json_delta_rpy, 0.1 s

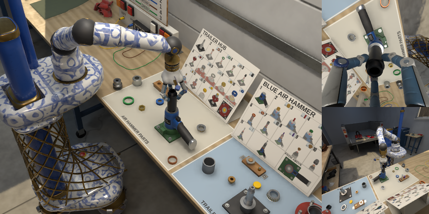R 342 -414 217, 2 -1 -100, -60 80 -2, 35, tips 0 -26 145, 23 11 145, -23 10 145. Base. Camera -378 -1334 1231, 43 60 -68, 81 -58 0

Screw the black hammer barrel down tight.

{"arm": {"position": {"x": -0.2, "y": 0.0, "z": -0.5}, "rotation": {"roll": 0.2, "pitch": 0.1, "yaw": -12.0}, "grip": 0.15}}
